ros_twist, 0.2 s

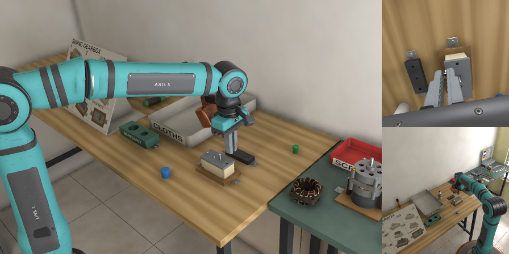R 572 -212 99, 0 0 -100, -100 -5 0, 8. Camera -139 -850 762, 57 64 -52, 71 -70 -9

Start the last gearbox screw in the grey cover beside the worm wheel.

twist: {linear: {x: -0.050, y: -0.002, z: 0.007}, angular: {x: 0.00, y: -0.01, z: 1.80}}
gripper: {position: 0.000}
